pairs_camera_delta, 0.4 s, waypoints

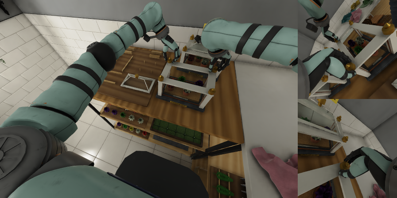R 311 -142 486, 6 55 83, 97 -22 7, 27, tips 12 20 105, 18 59 106, 4 59 105. L 112 -209 546, 6 55 83, -91 -32 28, 27, tips 14 -20 104, 20 -60 106, 5 -59 105. Base. Head 20 47. Camera 494, -6 -55 -83

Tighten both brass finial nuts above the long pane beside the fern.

R: position x=+0 y=+2 z=-1 rotation rx=-2.7 ry=-22.7 rz=-34.4 grip=-12 thumb thumb_x=+0 thumb_y=+7 thumb_z=+0 index index_x=+0 index_y=-4 index_z=+0 middle middle_x=+0 middle_y=-5 middle_z=+0 | L: position x=-2 y=+1 z=-1 rotation rx=-2.2 ry=-23.0 rz=-34.3 grip=-11 thumb thumb_x=-1 thumb_y=-5 thumb_z=+0 index index_x=+0 index_y=+6 index_z=+0 middle middle_x=+0 middle_y=+5 middle_z=+0 | base forward=+0 left=+0 turn_left=+0.0 | head pan=-0.1 tilt=+0.0
